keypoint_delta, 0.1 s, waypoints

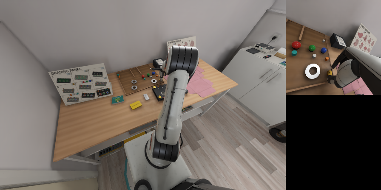R 196 685 786, 1 100 5, 14 -5 99, 17, tips 21 40 177, 22 94 178, 9 61 105, -14 57 94, -30 55 84. Base. Camera 732, 0 78 63, 100 0 0

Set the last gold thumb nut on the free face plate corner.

R500516500501500506499500497t500502500i500497500m500500500r500501499l500500500 B500500500
